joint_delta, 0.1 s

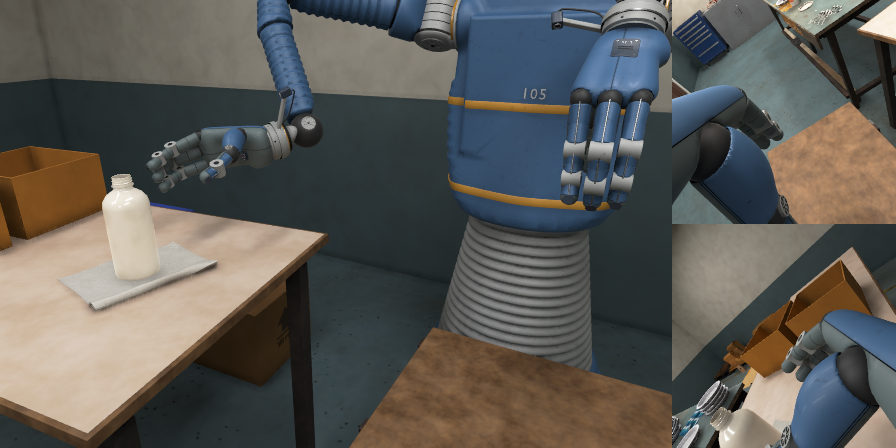R joints 120 56 13 119 -1 83 43, 708 -601 931, 97 3 -26, 3 -100 0, 121, tips 27 1 198, 37 148 200, 7 148 199, -22 148 194. L joints 142 29 39 129 70 49 -78, 585 156 988, 0 0 -100, -100 0 0, 154, tips 26 17 196, 37 -167 198, 7 -168 200, -22 -169 194. Torso joints 220. Camera 1422 198 1209, -80 -47 -37, -50 86 -2

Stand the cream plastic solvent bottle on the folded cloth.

done
